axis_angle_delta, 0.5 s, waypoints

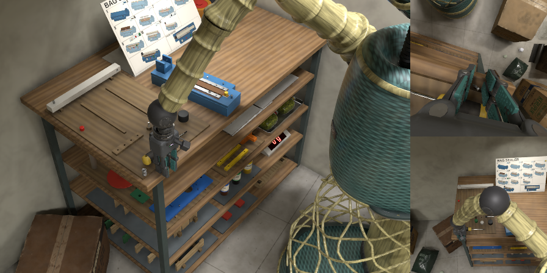R 705 -11 18, 0 0 -100, 64 76 0, 26. Base. Camera 601 1131 1276, -1 -71 -70, -100 1 0

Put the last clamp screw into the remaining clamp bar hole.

position: 0.0 0.1 -0.1; rotation: 0.35 0.85 0.40 0.1; gripper: 1.4
